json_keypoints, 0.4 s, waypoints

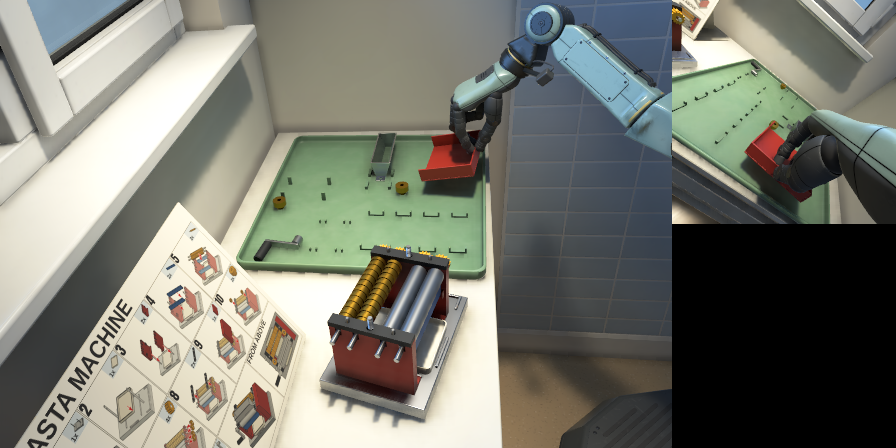R 558 125 101, 0 0 -100, 70 71 0, 0, tips 20 48 149, 29 66 150, 2 62 148, -13 49 72. Base. Camera -211 913 720, 70 -40 -59, -56 -82 -11
{"arm": {"points": [557.6, 125.5, 221.4, 551.0, 118.0, 101.4, 565.0, 132.3, 101.4], "thumb": [19.8, 48.1, 148.5], "index": [29.0, 65.5, 150.0], "middle": [2.2, 61.6, 148.4], "ring": [-13.1, 48.6, 72.3]}, "base": [0.0, 0.0, 0.000]}

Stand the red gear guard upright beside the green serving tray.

{"arm": {"points": [558.4, 125.1, 226.8, 551.6, 117.9, 106.8, 565.6, 132.2, 106.8], "thumb": [23.5, 81.5, 133.1], "index": [26.4, 47.1, 141.8], "middle": [6.9, 46.6, 139.8], "ring": [-13.2, 49.8, 68.8]}}
